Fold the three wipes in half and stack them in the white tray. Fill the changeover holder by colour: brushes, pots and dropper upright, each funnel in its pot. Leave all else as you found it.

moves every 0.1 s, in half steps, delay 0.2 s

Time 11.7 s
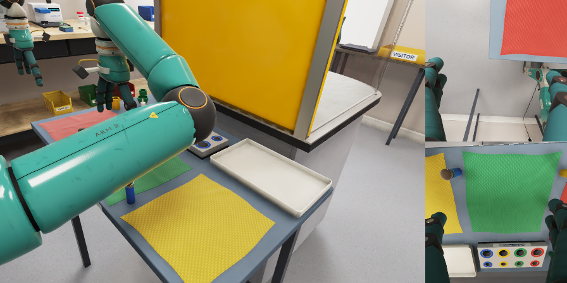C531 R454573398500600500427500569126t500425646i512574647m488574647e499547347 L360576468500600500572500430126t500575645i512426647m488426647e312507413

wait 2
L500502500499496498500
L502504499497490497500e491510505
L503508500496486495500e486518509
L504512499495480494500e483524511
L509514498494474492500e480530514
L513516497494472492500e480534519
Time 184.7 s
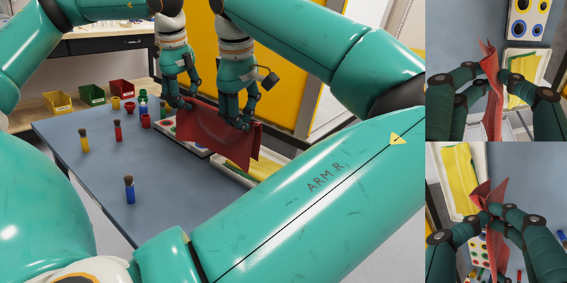C531 R525561372518597519434526430000t500484644i512498646m488499644e559526304 L494564404517597519566474570001t500511644i512487645m488498646e417521420

B500492500
B500495500
hold
hold
R501500502 L501500502
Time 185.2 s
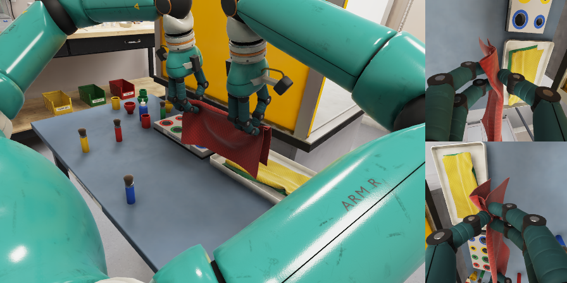C531 R528561369518597519434526430000t500484644i512498646m488499644e561526301 L497564401517597519566474570001t500511644i512487645m488498646e419521417

R516504507e501492492 L518504509
R534508513502500499500e504490483 L536510515502500499500
R543510517e505498488 L544512518
R543510517502500499500e506504492 L542510519502500499500
R541510518 L539510519502500499500
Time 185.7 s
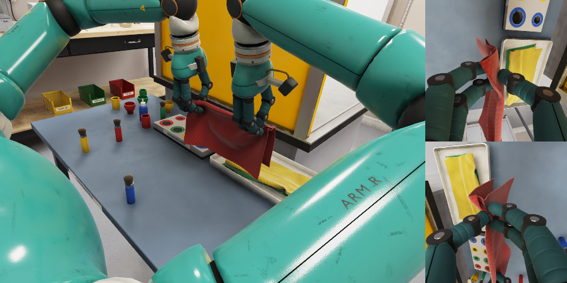C531 R532561371518596519434527430000t500484644i512498646m488499644e561525299 L501565403518596519566474570001t500511644i512487645m488498646e422522417

R538510518502500499500 L539510519503500497500
R538510518 L538512518
R538508518503502497500 L537510519
R535510517 L537510519500500497500
R534510519 L535512520503500497500
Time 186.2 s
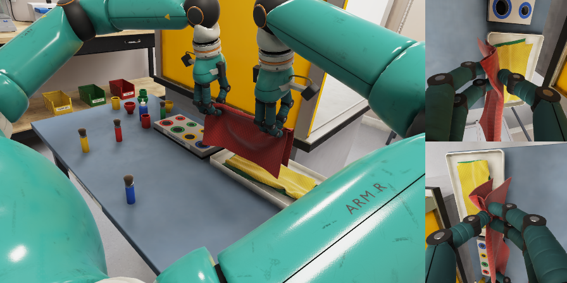C531 R544564376519596520434528430000t500484644i512498646m488499644e563527298 L513568408519596521566472570001t500511644i512487645m488498646e433524416

R532510520502500499500 L532512520
R531510518 L531512518502502499500
R531510518503500497500 L531510521502502496500
R529510520 L531510521
R528510521503500497500 L528512521502500499500
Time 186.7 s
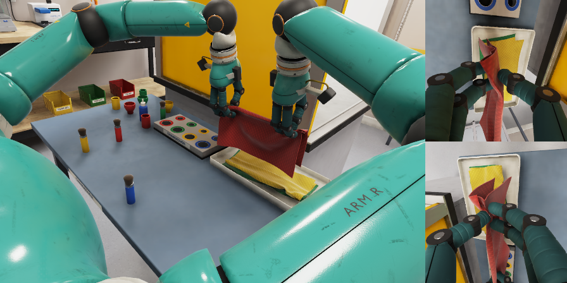C531 R552567381520596521434529431000t500484644i512498646m488499644e564530300 L522571413520596522566471569001t500511644i512487645m488498646e438527415

R528510521 L527512519503500497500
R527512519503500497500 L525510521
R525510521 L525510521503500497500
R525510521503500497500 L526512522505500496500
R525510521503500497500 L525512521
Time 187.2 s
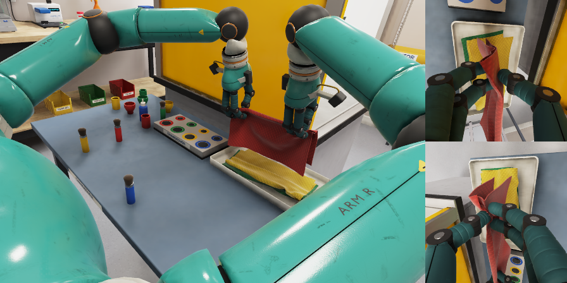C531 R560570386522595524435532432000t500484644i512498646m488499644e564532302 L530573419522595523566468568001t500511644i512487645m488498646e444529413

R525510521503500497500 L524512519503498497500
R524512519503500497500 L525512521
R524512519502500496500 L524512522503500497500
R524510519502500496500 L524512519
R522510520503500497500 L521512519503500497500
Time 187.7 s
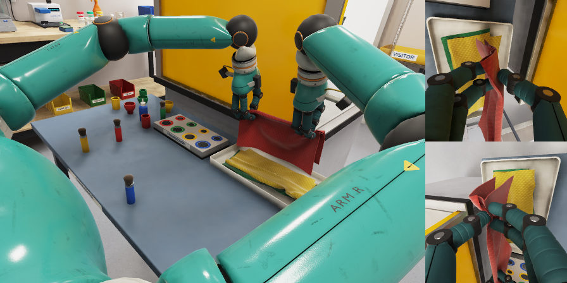C531 R568573392524593526435536432000t500484644i512498646m488499644e563535305 L538577425524594526564465568001t500510644i512487645m488498646e450533411

R523510518503500497500 L521512519505500496500
R521510519503500497500 L519512520
R519510520503500497500 L519512520502500496500
R521512519503500497500 L521512519502500496500
R518512519503500497500 L517512517503500497500
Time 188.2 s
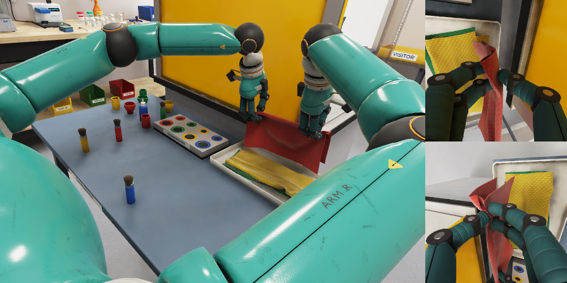C531 R574575398527592528436539433000t500484644i512498646m488499644e561538309 L544580430526592528564462567001t500510644i512487645m488498646e455536409

R512506511 L512508511
R504500505502500499500
R500498500
hold
hold
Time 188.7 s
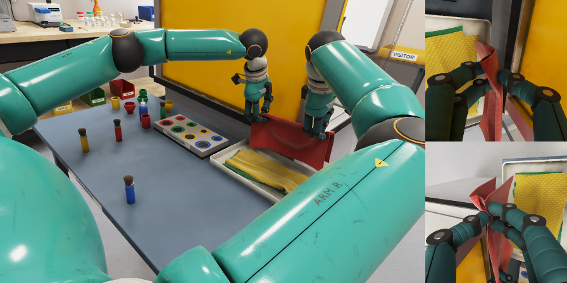C531 R578577401528591529437540434000t500484644i512498646m488499644e560539311 L547582434528591529563460566001t500510644i512487645m488498646e457538408

hold
R500500500
hold
hold
hold
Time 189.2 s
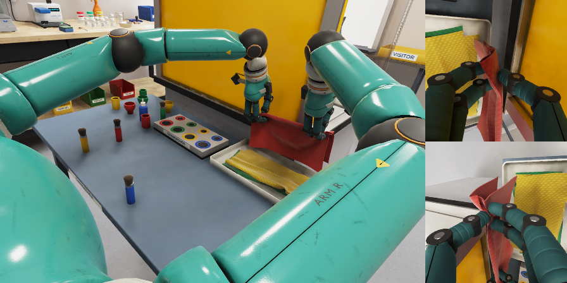C531 R577577401528591529437541434000t500484644i512498646m488499644e560539310 L547582434528591529563459566001t500510644i512487645m488498646e457538408

hold
hold
R505512503 L503504503
R509522508 L507510505502500499500
R509526508502500499500 L508514504
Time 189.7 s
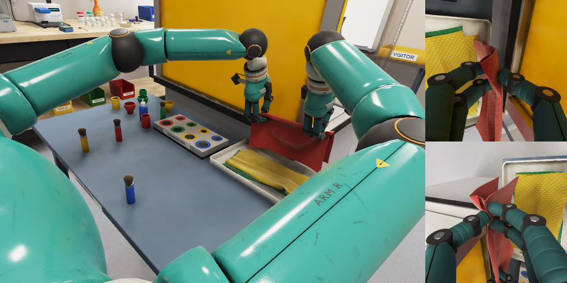C531 R577577401528591529437541434000t500484644i512498646m488499644e560539310 L547582434528591529563459566001t500510644i512487645m488498646e457538408

R505526503 L506512501502500499500
R503524500502500499500 L503510500
R500520500 L500512500502500499500
R499518498 L497512497
R495518494 L495512494
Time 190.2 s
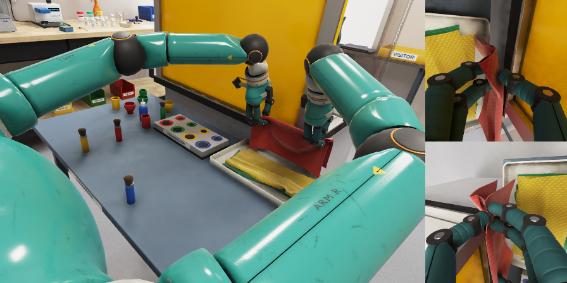C531 R579584402529591530437542434000t500484644i512498646m488499644e561543310 L548585434529591531563458566001t500510644i512487645m488498646e458539408

R491516489 L492514491
R488514486 L488516489
R487514485 L487514487
R486514486 L488514486
R487514485e508496488 L490514488498500501500
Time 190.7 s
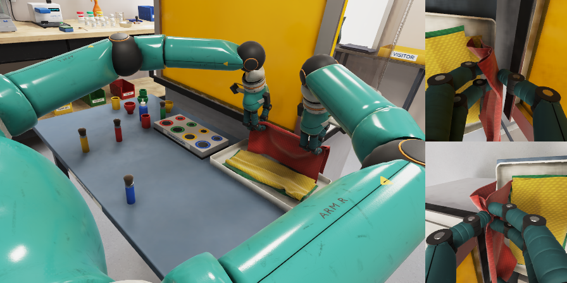C531 R577589400529591531437542434000t500484644i512498646m488499644e564545307 L546589432529591531562457566001t500510644i512487645m488498646e455540410

R488512486498500501500 L489512491497500503500e490496503
R488510489497500503500 L488512489
R488510489495500504500 L490510488497500503500
R490512488 L490514488
R490510488497500503500 L488512489497500503500
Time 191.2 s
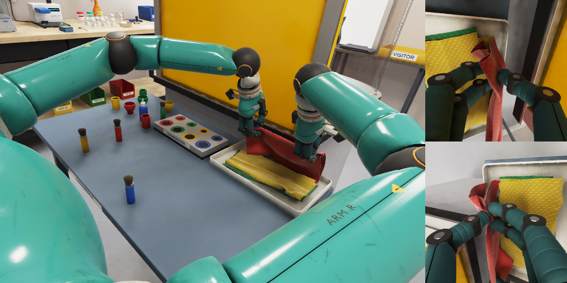C531 R574592397528591530437541434000t500484644i512498646m488499644e565545305 L544592429528591530563459566001t500510644i512487645m488498646e453540412

R487510487 L488512489497500503500
R487510487497500503500 L489512491497500503500
R488512486497500503500 L490514488497500503500
R490512488498500504500 L490514488497500503500
R490514488497500505500 L490514488497500503500
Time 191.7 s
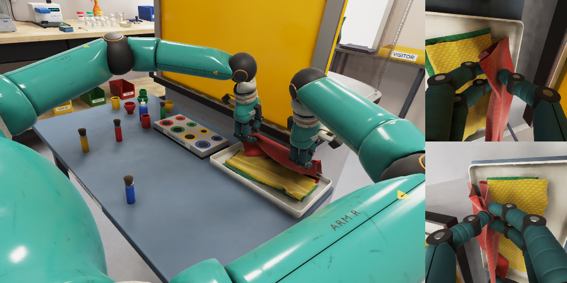C531 R570595393526593527436537433000t500484644i512498646m488499644e566546303 L540596426526593527564463567001t500510644i512487645m488498646e451541413

R487514487495500504500 L490514488495500504500
R487514487497500503500 L488514489495500504500
R488512486497500503500 L488514489497500503500
R490512488497500503500 L490516488497500503500
R488512489495500504500 L491514489495500504500
